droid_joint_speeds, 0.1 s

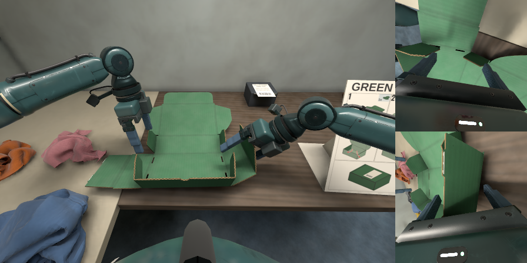R joints 73 59 -78 117 97 -55 46, 426 -116 77, 13 62 -77, 15 -78 -60, 101. L joints 85 39 -79 92 98 -98 146, 469 158 104, -16 -12 -98, 99 3 -16, 108. Torso joints 308. Base. Head 0 42. Camera 113 0 442, 74 0 -67, 0 -100 0

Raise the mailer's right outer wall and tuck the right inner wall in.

[0.00, 0.00, 0.00, 0.00, 0.00, 0.00, 0.00, 0.08, -0.04, 0.18, -0.01, 0.49, -0.15, 0.14, 0.25, 0.02, 0.000, 0.000, 0.000, 0.00, 0.00, 0.00]
